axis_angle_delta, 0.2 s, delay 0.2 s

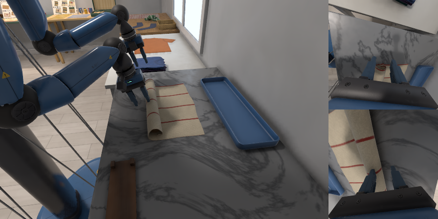R 367 -88 47, 27 -11 -96, -89 35 -29, 43. L 467 140 108, 28 -11 -95, 89 -35 30, 40. Base. Camera 188 -635 446, 36 70 -62, 88 -48 -3

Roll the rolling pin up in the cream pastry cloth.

right position: 6.7 -2.7 0.3; rotation: -0.99 0.04 -0.15 0.2
left position: 0.0 0.0 0.0
base: 0.0 0.0 0.0
